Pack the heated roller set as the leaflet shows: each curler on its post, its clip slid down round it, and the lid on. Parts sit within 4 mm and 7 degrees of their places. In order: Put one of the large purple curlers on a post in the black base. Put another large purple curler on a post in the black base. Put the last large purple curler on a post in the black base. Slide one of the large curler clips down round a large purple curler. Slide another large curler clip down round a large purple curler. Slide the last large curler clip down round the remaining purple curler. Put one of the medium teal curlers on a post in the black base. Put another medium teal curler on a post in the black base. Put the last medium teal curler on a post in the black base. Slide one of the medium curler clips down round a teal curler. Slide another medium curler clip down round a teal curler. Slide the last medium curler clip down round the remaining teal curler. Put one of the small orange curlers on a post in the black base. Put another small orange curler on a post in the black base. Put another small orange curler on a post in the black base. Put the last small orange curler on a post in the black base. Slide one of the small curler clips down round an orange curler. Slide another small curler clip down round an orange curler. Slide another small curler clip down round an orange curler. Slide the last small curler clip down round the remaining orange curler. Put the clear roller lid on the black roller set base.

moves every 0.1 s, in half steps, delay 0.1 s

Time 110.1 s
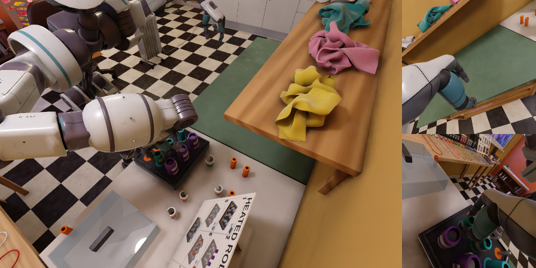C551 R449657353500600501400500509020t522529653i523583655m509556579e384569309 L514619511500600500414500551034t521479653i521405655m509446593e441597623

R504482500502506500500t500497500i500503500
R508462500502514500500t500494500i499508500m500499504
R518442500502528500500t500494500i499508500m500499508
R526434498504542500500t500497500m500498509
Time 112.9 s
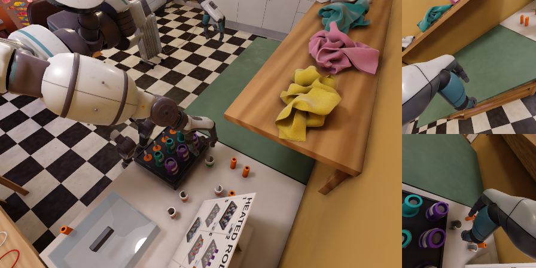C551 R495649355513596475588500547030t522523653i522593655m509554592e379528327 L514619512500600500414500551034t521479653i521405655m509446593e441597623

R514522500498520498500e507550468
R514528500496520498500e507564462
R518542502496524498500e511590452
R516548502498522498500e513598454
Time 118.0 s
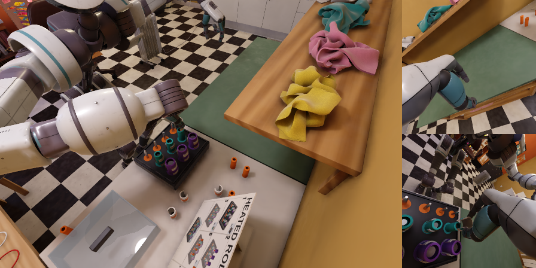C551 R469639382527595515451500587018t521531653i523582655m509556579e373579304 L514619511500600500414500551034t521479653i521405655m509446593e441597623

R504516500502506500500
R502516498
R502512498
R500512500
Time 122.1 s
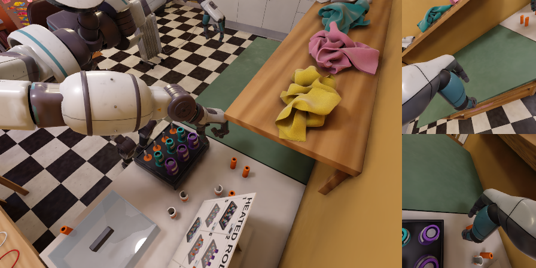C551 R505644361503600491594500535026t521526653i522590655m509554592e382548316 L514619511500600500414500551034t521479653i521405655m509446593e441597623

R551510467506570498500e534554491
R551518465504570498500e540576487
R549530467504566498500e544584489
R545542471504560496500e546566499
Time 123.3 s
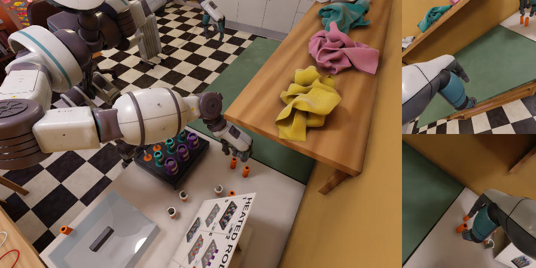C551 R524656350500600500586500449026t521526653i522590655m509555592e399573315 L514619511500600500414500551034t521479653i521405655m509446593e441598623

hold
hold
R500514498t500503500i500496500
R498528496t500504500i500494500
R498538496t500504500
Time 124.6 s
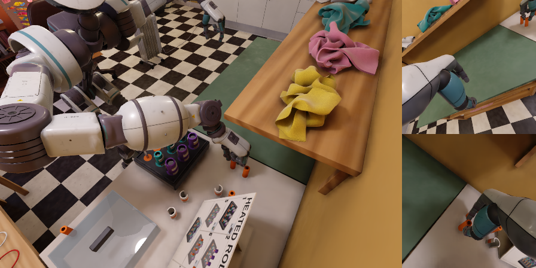C551 R524664349500600500586500449009t522536653i524576655m509555592e400576315 L514619511500600500414500551034t521479653i521405655m509446593e441598623

Rt500506498i500493497m500500498
Rt501511497i502490496m500499496
R498498502t501512497i502490497
R490484508500502500500m500500496
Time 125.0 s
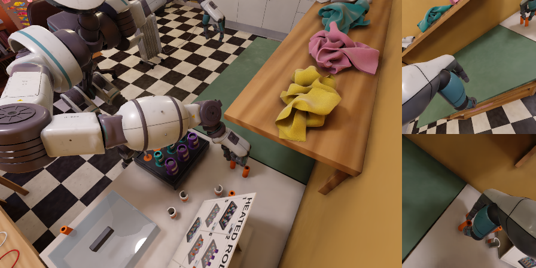C551 R524664349500600500586500449007t521537653i524574654m509554590e400576315 L514619511500600500414500551034t521479653i521405655m509446593e441598623

R478464516500504500500i501490497m500500496
R457432531500506500500m500500496e472466493
R437408545500510500500m500500496e460454491
R415398560500514500500e456440495
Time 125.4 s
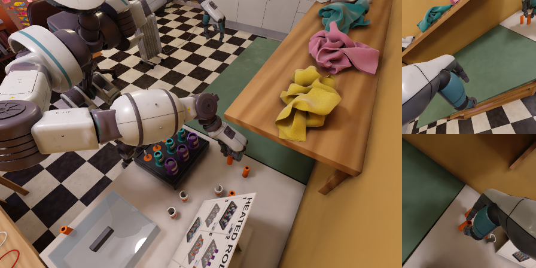C551 R519657353500600500585500447006t521537653i524574655m509554585e397572314 L514619511500600500414500551034t521479653i521405655m509446593e441598623

R401402572500516502500m500500496e456434499
R395424576500516502500e462446501
R395450578502516504500e472456503
R393478576502516504500m500501498e484468506
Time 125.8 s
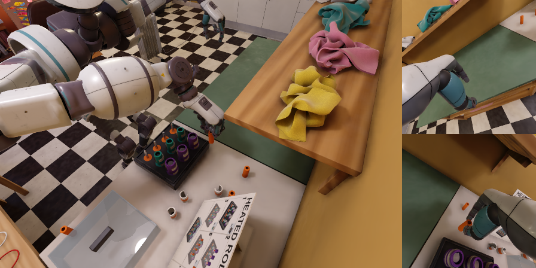C551 R499637366502600499578498438007t521537653i524574655m509554581e387560313 L514619512500600500414500551034t521479653i521405655m509446593e441597623

R393494576500518504500e498476508
R395500576500518504500
R399502576500516504500
R411504564500514504500e518478514
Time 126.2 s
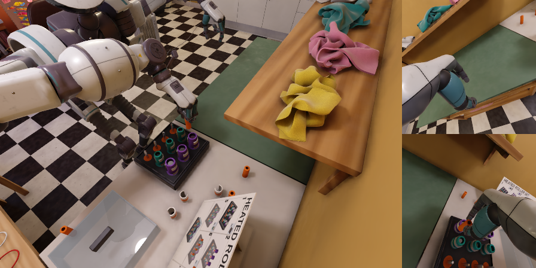C551 R476634382502600500570499429007t521537653i524574655m509555579e385554314 L514619511500600500414500551034t521479653i521405655m509446593e441597623

R429508551500510504500
R453514533502508504500
R474516520
R488514510500502504500
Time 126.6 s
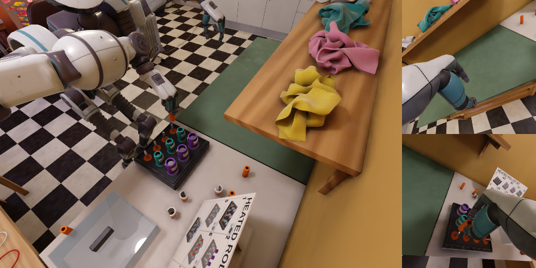C551 R461635393502600500564499423007t521537653i524574655m509555579e388551317 L514619511500600500414500551034t521479653i521405655m509446593e441597623

R496514504
R500510502
R500506500
hold
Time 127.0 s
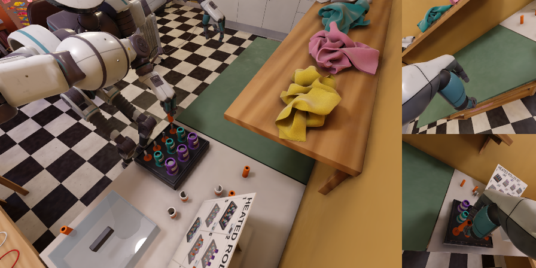C551 R459638394500600500563500423007t521537653i524574655m509555579e390551318 L514619511500600500414500551034t521479653i521405655m509446593e441597623

hold
hold
R500504496
R500506494
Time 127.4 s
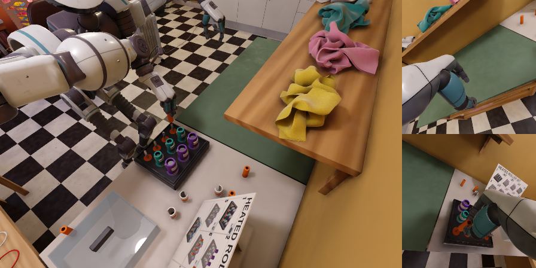C551 R459638394500600500563500423007t521537653i524574655m509555579e390551318 L514619511500600500414500551034t521479653i521405655m509446593e441597623

R500508492
R500506494
R500506494
R500506494
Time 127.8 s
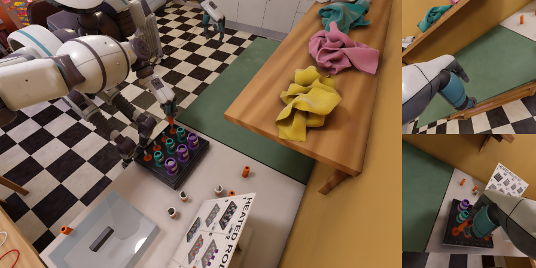C551 R459640392500600500563500423007t521537653i524574655m509555579e390552317 L514619511500600500414500551034t521479653i521405655m509446593e441597623

R500508496t503510498m500501500
R500510498e504512498
R500512500e506512498
R500518500500500498500e508514500
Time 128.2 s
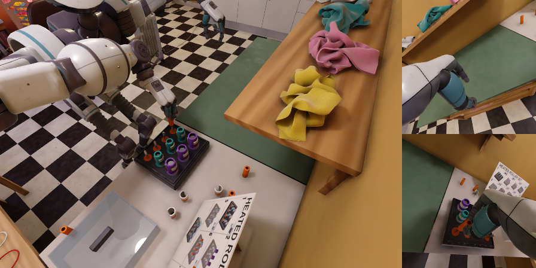C551 R459642392500600500563500423008t522537653i524574655m509556579e389554317 L514619511500600500414500551034t521479653i521405655m509446593e441597623

R500530500e512518500
R500540500e516522500
R500542500e516524498
R500538500e516526500
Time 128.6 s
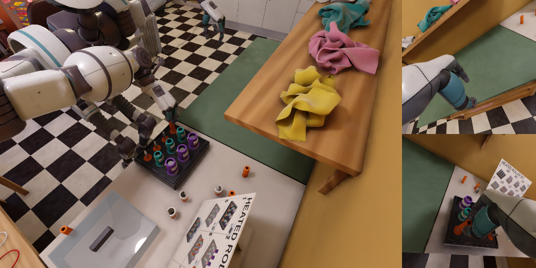C551 R460648392501600500563499423008t522537653i524574655m509556579e392557316 L514619511500600500414500551034t521479653i521405655m509446593e441597623

R500530500
R500520500
R500510500
hold
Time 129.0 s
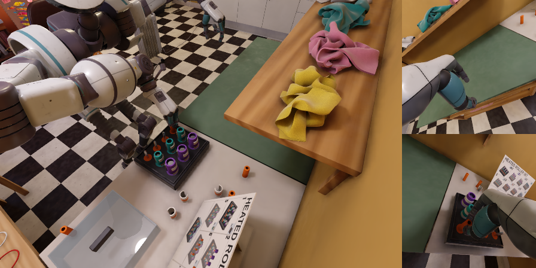C551 R460654392501600500563499423007t522537653i524574655m509556579e394561316 L514619511500600500414500551034t521479653i521405655m509446593e441597623

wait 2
Rt501505499i501495499
R500502498t501500500i500499500
Rt500499500i500501500
R500498498
R500482500t500499500i500501500
R502464496i500501500
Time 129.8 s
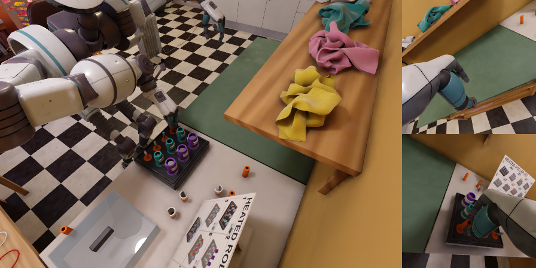C551 R460654392501600500563499423010t522536653i524575655m509556579e394561316 L514619511500600500414500551034t521479653i521405655m509446593e441597623

R512450484500496500500t500495500i499506500m500500501
R525448466500490500500t500493500i499509500m500501504e450484487
R545466439500484500500t500494500m500498508e436504475
R562488415500478500500t499498500m500496507e431522469
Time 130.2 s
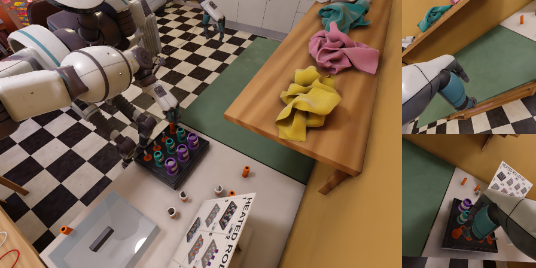C551 R462644388501600499566499425017t522531653i523581655m509556580e388557315 L514619512500600500414500551034t521479653i521405655m509446593e441597623

R574500399500474500500t500502500m499498509e431526469
R580500391500472500500m500499504e438528473
R582498387500472498500t500502500m500500503e450530479
R584500386500470498500m500501502e462528483
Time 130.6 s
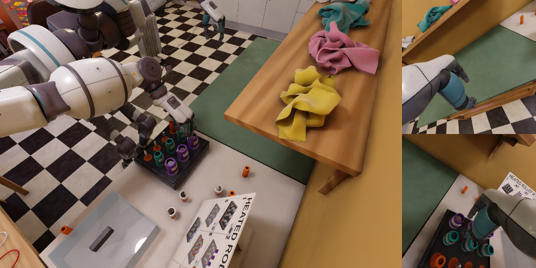C551 R477643369499600500578500438019t522530653i523585655m509553590e375561309 L514619511500600500414500551034t521479653i521405655m509446593e440597623

R584502386500470498500e476526488
R584502386500472496500e488520492
R584508388500472496500m500501501e500520494
R584516388500470496500e514526496
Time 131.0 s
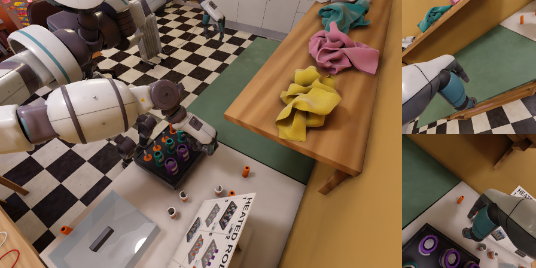C551 R495643346499600500590501455019t522531653i523585655m509554592e370566306 L514619511500600500414500551034t521479653i521405655m509446593e441597623

R580530393500472498500e528534499
R574542401500476498500e536540501
R559550421500480496500
R543548443498486496500
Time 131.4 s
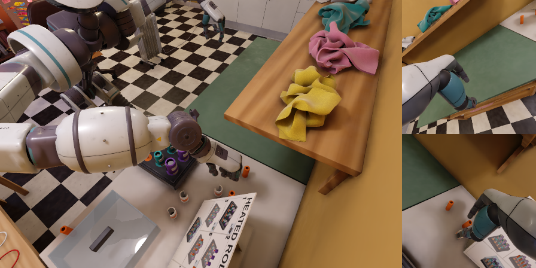C551 R512648324498600500597502474019t522531653i523585655m509555593e377572307 L514619511500600500414500551034t521479653i521405655m509446593e441597623

R523536470498492498500
R508522490
R502512500
hold
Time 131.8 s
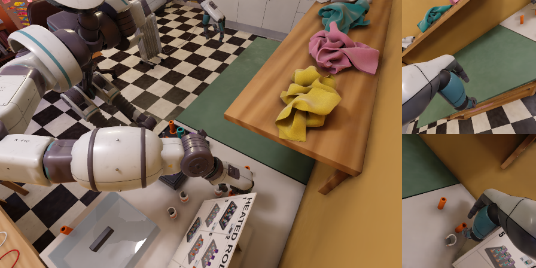C551 R518656316499600500598501481019t522531653i523585655m509555593e381577307 L514619511500600500414500551034t521479653i521405655m509446593e441597623

hold
hold
R500514500t500502500i500498500
R500530498t499505500i500495500
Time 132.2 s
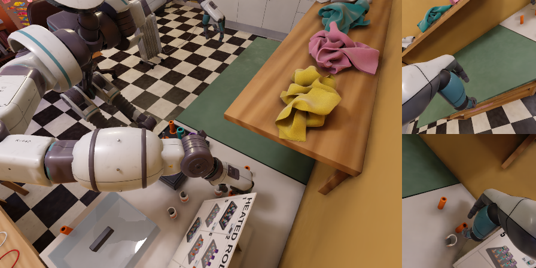C551 R518657316500600500598500481019t522531653i523585655m509555593e381577307 L514619511500600500414500551034t521479653i521405655m509446593e441597623

R500538498i500495500
R500534500t500505500i501494500
R500522502t500504500i501494500
Rt500504500i500495500
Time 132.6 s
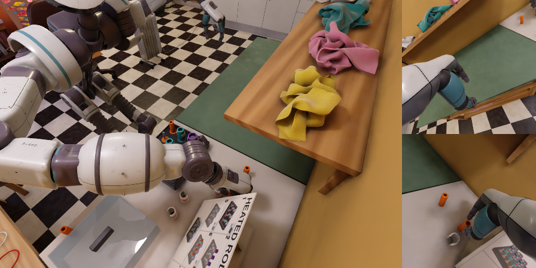C551 R518663315500600500598500481011t521536653i523580655m509555593e382579307 L514619511500600500414500551034t521479653i521405655m509446593e441597623

Rt500499500i500497500
Rt501504499i501496499m500500499
Rt501509497i501492497m500500496
R500498498t501513496i502489496
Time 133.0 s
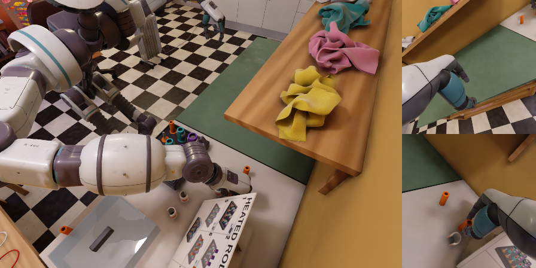C551 R518664316500600500598500481009t521537653i524576655m509555593e383580307 L514619511500600500414500551034t521479653i521405655m509446593e441597623

R500482500t501512497m500500496
R498462502i502489497m500500496
R488434514500498500500m500500496e476480496
R474412526500496500500m500500496
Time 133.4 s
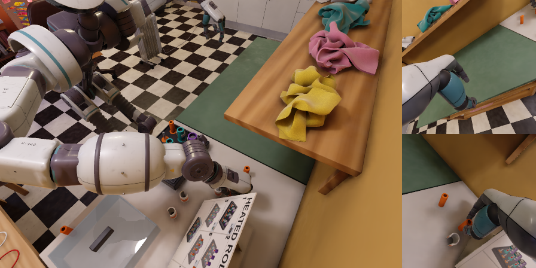C551 R518660316500600500598500481006t522539653i524575655m509555587e382578307 L514619511500600500414500551034t521479653i521405655m509446593e441597623

R455396543500492500500
R437400563500490500500m500500496
R423422579502488500500e430466493
R412450588502488502500m500500496e428484491
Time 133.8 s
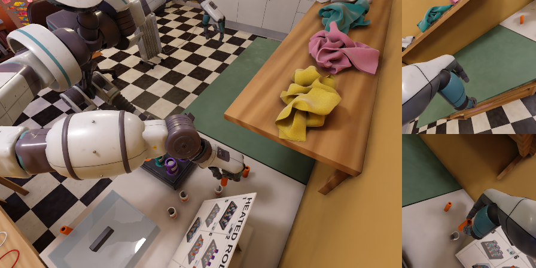C551 R509641324501600499599499486006t522539653i524576655m509555583e371570306 L514619511500600500414500551034t521479653i521405655m509446593e440597623

R408480592502486502500e430496491
R408492592502486502500e436498493
R406502592502486504500e442500495
R408502592502484504500e444502495
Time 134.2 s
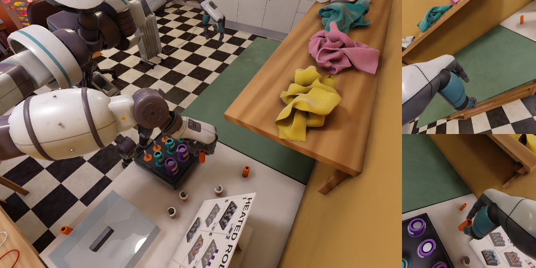C551 R490634343501600499600499495006t522539653i524576655m509555579e356568304 L514619511500600500414500551034t521479653i521405655m509446593e441597623

R408502594502484502500e448506497
R406502594502486502500e448506497
R408504592502486502500e456506499
R412502588502486502500e464504501
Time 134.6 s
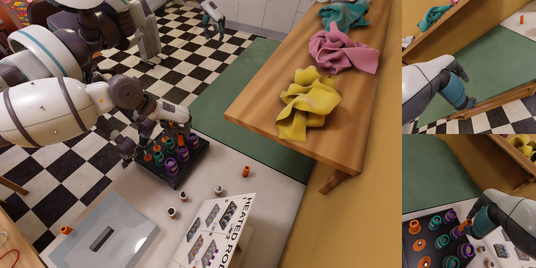C551 R470634362501600499600499506006t522539653i524576655m509555579e345569303 L514619511500600500414500551034t521479653i521405655m509446593e441597623

R425506577502488504500e472504499
R439508561502490504500
R461512539502494502500
R478514522502496502500
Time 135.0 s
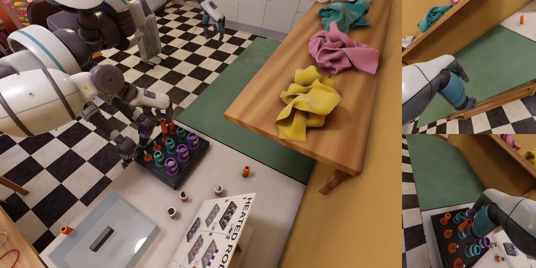C551 R454635378501600499599500514006t522539653i524576655m509555579e338569303 L514619511500600500414500551034t521479653i521405655m509446593e441597623

R490516510
R496514504
R500510500
hold
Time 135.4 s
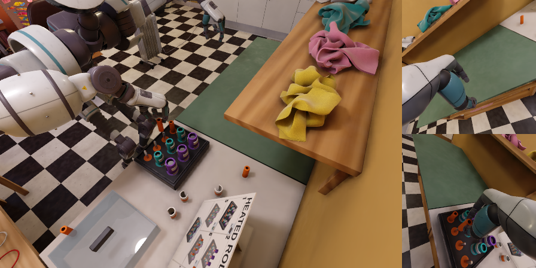C551 R451638381500600500599500516006t522539653i524576655m509555579e338570303 L514619511500600500414500551034t521479653i521405655m509446593e441597623

R500502500
hold
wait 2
R502504500500500498500
R504508500502500496500
